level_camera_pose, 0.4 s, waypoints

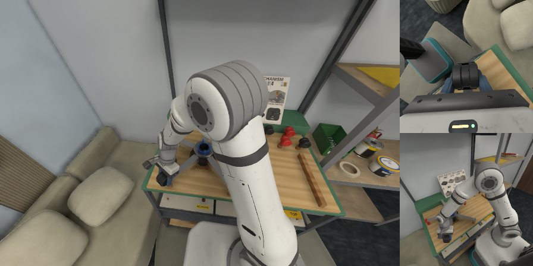R -158 620 327, -18 96 -20, -74 -1 67, 45. Base. Camera 736, 0 70 71, 100 0 0
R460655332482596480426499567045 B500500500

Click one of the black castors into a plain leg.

R459654333482597481428500569036
